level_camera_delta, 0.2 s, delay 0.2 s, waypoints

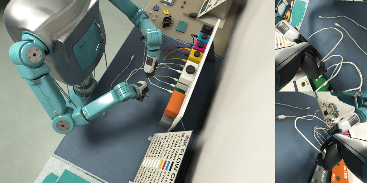R 93 969 438, 38 91 -18, 43 0 90, 1, tips 18 35 106, 19 57 108, 6 45 63. L 144 955 581, 43 89 15, 40 -34 85, 2, tips 18 -34 106, 19 -57 107, 7 -45 63. Base. Camera 1088, 5 90 43, 100 -6 0

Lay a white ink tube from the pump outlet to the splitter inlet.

R535537487500500500499t502512493i501488492m500499501 L525528483500500500498t501491496i502510493m500501500 B499501500
